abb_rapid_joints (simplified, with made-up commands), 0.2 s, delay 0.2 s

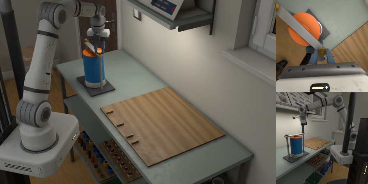R joints -81 25 86 0 68 165, 150 558 262, 0 1 -100, 99 10 0, 27. Torso joints 531. Base. Camera 764 -1030 1099, -20 81 -54, 97 25 0
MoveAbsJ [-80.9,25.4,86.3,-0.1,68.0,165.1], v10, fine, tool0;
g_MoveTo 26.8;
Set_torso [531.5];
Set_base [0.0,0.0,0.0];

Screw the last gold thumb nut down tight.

MoveAbsJ [-80.8,25.5,86.1,0.1,68.2,165.2], v10, fine, tool0;
g_MoveTo 41.8;
Set_base [0.0,0.1,0.0];
